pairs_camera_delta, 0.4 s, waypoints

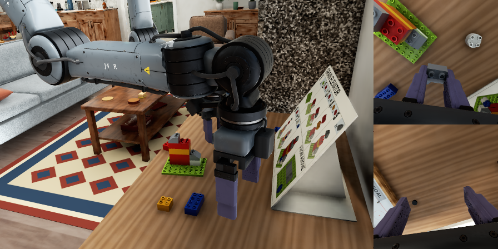R 87 108 496, 5 91 41, 50 -38 78, 94. L 83 35 899, 5 91 41, 93 -19 31, 31. Base. Camera 1266, -5 -91 -41

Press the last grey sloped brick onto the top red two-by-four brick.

R: position x=+0 y=+0 z=+1 | L: position x=-41 y=-25 z=+11 rotation rx=-1.7 ry=-34.3 rz=-15.4 grip=-30 | base forward=+0 left=+0 turn_left=+0.0
